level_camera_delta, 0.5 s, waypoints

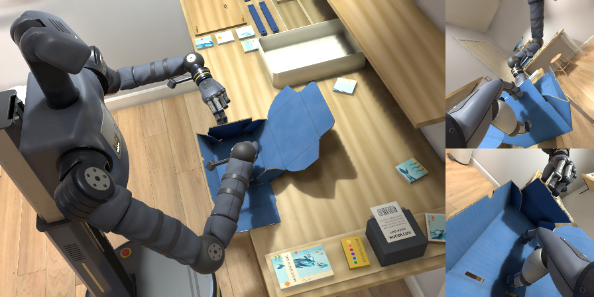R -81 1233 988, 14 99 4, -17 -1 99, 81, tips 14 -1 124, 22 96 126, 7 96 125, -10 41 64, -21 39 58. L -156 1145 1134, 36 80 -49, -23 58 78, 56, tips 15 -12 124, 24 -83 125, 6 -82 125, -10 -40 67, -21 -39 59. Base. Camera 2030, -10 75 66, 99 13 0

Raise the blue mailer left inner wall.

R501512496499500501502t502498500i501500500m500500500r500500500l501500499 L477510537466484498501t500500500i500501500m500500500r500501500l500500500 B500500501
